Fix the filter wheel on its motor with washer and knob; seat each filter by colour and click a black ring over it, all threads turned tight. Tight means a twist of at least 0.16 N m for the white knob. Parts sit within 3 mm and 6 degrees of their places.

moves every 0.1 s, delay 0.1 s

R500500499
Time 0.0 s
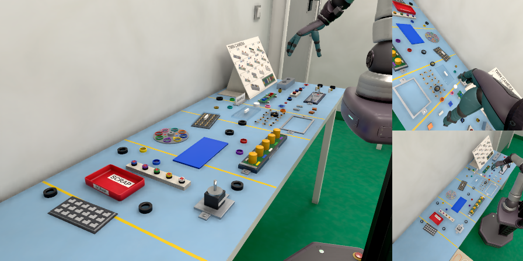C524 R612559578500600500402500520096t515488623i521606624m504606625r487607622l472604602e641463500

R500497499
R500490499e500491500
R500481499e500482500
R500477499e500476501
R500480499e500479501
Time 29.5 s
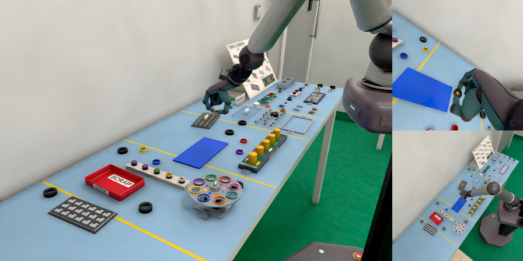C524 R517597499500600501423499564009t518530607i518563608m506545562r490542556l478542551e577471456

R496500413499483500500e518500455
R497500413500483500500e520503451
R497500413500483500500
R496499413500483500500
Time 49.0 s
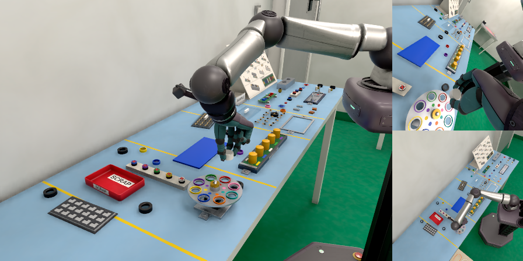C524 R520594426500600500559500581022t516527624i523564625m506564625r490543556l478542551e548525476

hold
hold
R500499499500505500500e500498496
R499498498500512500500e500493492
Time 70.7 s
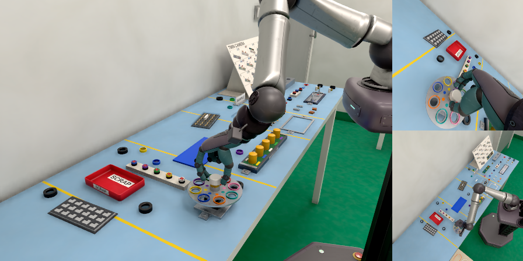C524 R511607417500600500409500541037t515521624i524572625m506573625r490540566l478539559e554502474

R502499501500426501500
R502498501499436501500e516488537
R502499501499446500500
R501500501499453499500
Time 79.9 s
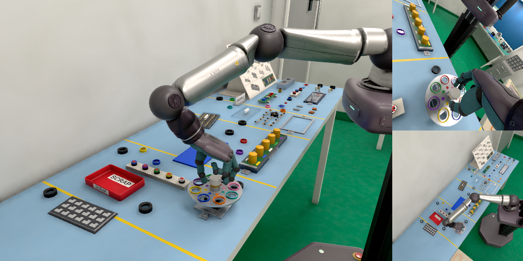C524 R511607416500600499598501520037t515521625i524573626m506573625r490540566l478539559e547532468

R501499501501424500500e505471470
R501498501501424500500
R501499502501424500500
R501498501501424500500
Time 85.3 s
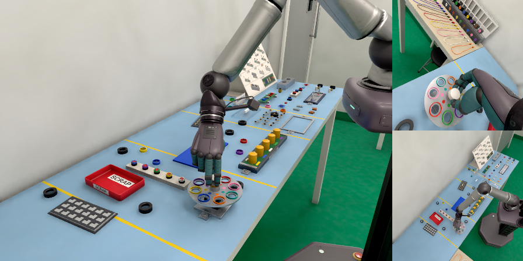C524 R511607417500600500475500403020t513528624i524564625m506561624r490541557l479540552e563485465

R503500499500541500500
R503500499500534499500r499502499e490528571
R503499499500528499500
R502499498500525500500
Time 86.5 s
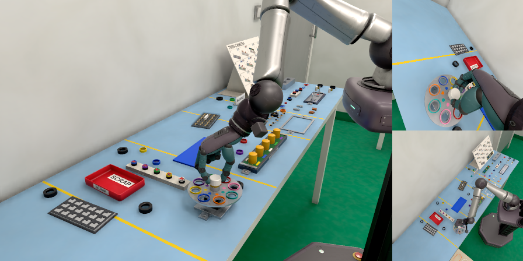C524 R511607418501600500401501513020t513528624i524564626m506562624r490543556l478542551e557498482

R500499497500577501500e485534449
R499499497501578501500
R499499497500578500500
R499499497500578500500
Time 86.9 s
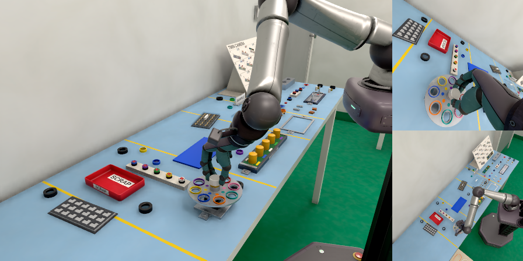C524 R512607417500600500447500585020t513528624i524564626m506562624r490543556l478542551e552507465

R498499498500577500500t511535485i497480493
R498499498500577500500
R498499499500578501500
R498499500500578501500t509534485i497478492
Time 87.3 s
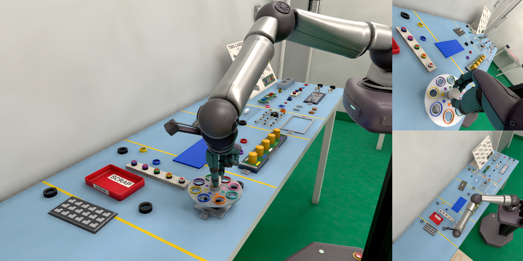C524 R512607417500600500531500595020t514529624i524565626m506563624r490543556l478542551e549519456

R498499501500577501500
R498499502499575500500
R498499502499571500500e496516541
R499499503499565500500
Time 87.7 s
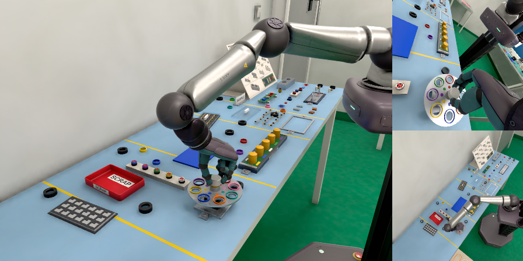C524 R512607416500600501593500538020t515529624i526565626m506562624r490543556l478542551e547528460

R499499502500558500500
R500499501500552500500
R500499500500545501500t515534486i494480492m499485494
R500499500499538501500
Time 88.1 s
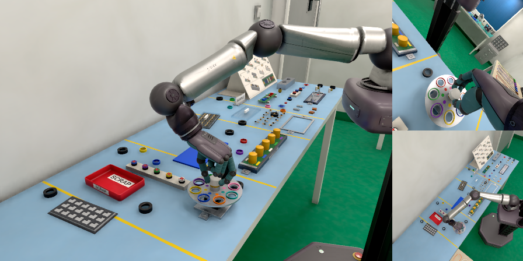C524 R511607417501600501596500471019t508530623i527562626m506564625r490543556l478542551e547530475

R500499500499528501500t519534485m499484493
Rt520534485m500488495
R500498502499508501500
Rt522534484i495479491
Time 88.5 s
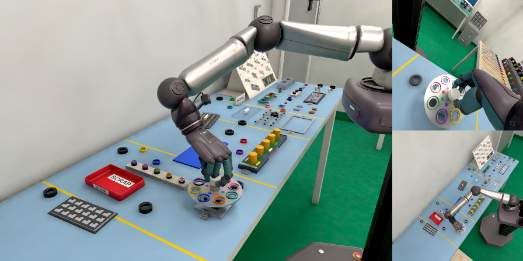C524 R511607416501600501580500441017t507530623i526563626m506561624r490543556l478542551e549528485

hold
hold
Rt516525491i495485494m499491496
Rt505507499i498496499m499497499
Rt500499500i500501500m500501500
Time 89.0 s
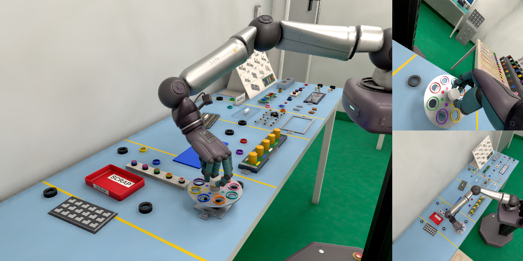C524 R511607416501600500579499439017t507530623i526563625m507562624r490543556l478542551e549528486

Rt501497500i501503500m500503500
Rt502495500i500506500m501505500
Rt507487500i499515499m500515500r500499502l501498503
Rt509487501i498511500m500515500r500498506l501498505
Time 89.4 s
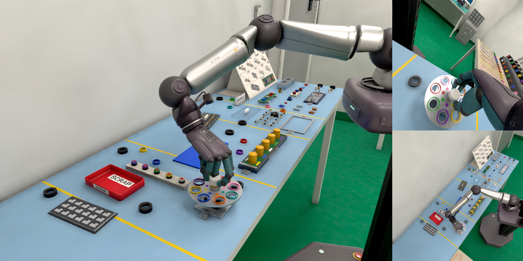C524 R511607417500600500579500438026t507525623i526567626m507566625r490543556l478541551e549528486

R500500500t506493501m499508500r500498504l500499504
Rt503499500r500498506l500499502
Rt501502500i499500500r500499505l500500502
R501498501
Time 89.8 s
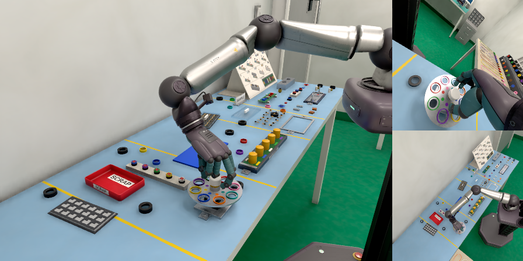C524 R511607416500600500579500438046t514516624i525577626m506577625r490540562l478539556e549528486

R501492501
R501484501r500500501l501500502e501501505
R501473501e501498506
R501469501
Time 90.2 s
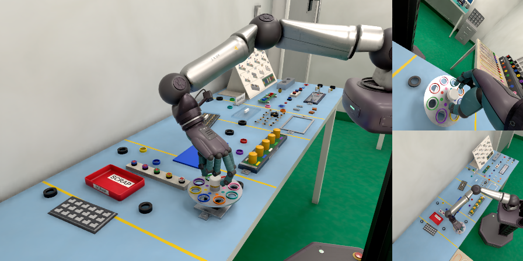C524 R511604416500600500579500438045t515517624i524577625m506577625r490540565l479539558e550527487

R501475501l500500501
hold
hold
hold
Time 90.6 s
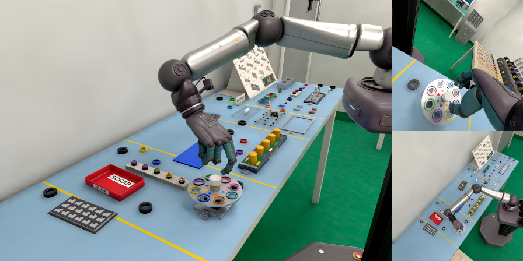C524 R511597416500600500579500438045t515517624i524577625m506577625r490540566l478539559e550525488

hold
Rt500499501i499502501m500498500
Rt500492502i498509502m499487494
Rt500482501i495519500m499475479
Rt500476499i494524498m500471461
Rt501479497i494519496m501481458
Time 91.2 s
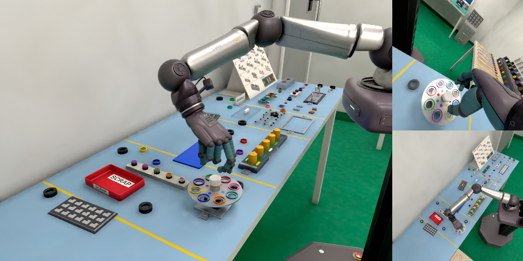C524 R511597416500600500579500438051t515509626i522587627m505563617r490540566l478539559e550525488

Rm501492475
Rm501499489
Ri499503499m500500496
hold
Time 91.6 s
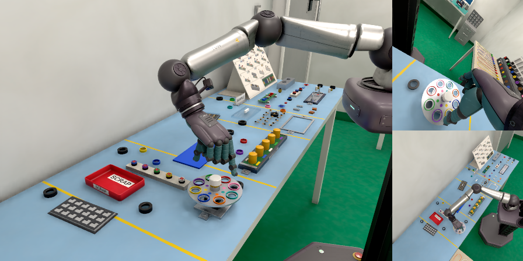C524 R511597416500600500579500438069t515488623i516602625m506543577r490540566l478539559e550525488

hold
hold
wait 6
R504499508500498500500t500510502i500495502
R508499518500495500500t500516500i500489501
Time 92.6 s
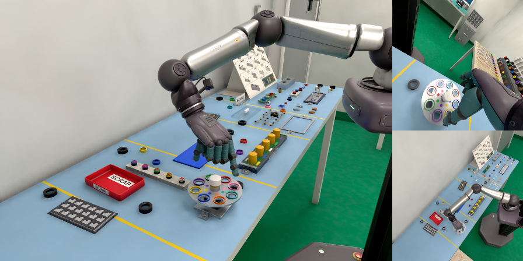C524 R511597416500600500579500438072t515488623i515605624m506544574r490540566l478539559e550525488

R514499536500491500500t500516497i500489501
R520499551500488500500t500512493i500488496
R525499565500484500500t500512486i500488489
R528499573500482499500t501511486i501486483
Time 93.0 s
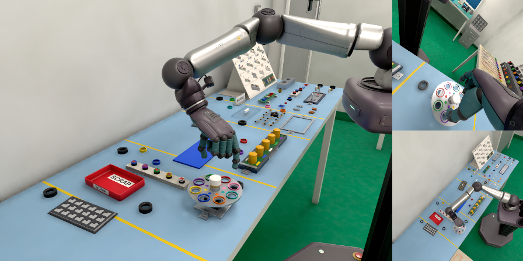C524 R515597426500600500584500445047t516506621i515592625m506544574r490540566l478539559e552524495

R530499577500481499500t501511489i501489486
R531499579500481499500t500506495i501491493
R531499579500480499500t500507498i499500502
R531499579500480499500t501512497i501493499m500500497r500500498l501500499e532490543
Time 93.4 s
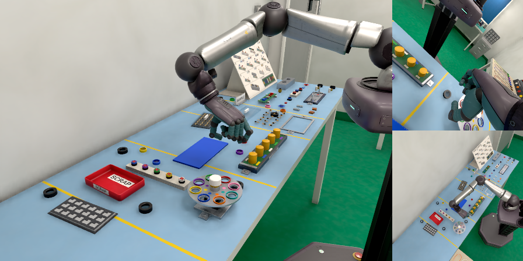C524 R524597450500600500593500463025t517519607i516575608m506544574r490540566l478539559e561520511

R531499579500480499500t500502500i501495498m500500499r501500500l501500500e534491541
R531500579500480499500t501507498i503486493m500500498r500500498l500500498e537489539
R531499579501480499500t500494501i500502500m500500502r500500501l500500501e538487535
R531499579501480499500e539487532
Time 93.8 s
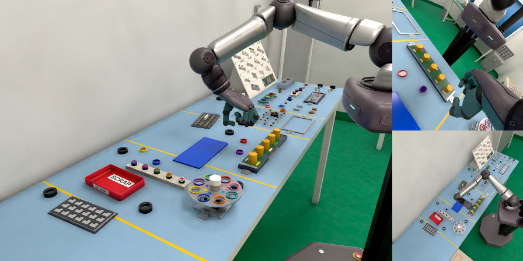C524 R534597476501600499599499485014t517526605i518568606m506544573r490540565l479539558e572516525

R530499579501480499500e539477525
R530499579501480499500e539473520
R530499579501480499500
R531500578501480499500
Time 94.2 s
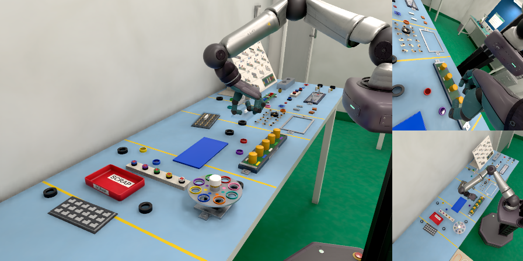C524 R544597501501600500600499508021t517522606i517572608m506544574r490540566l479539559e586509535

R531500578500480500500
R531499578500480500500
R530499578501480500500e545488515
R530499578501480499500
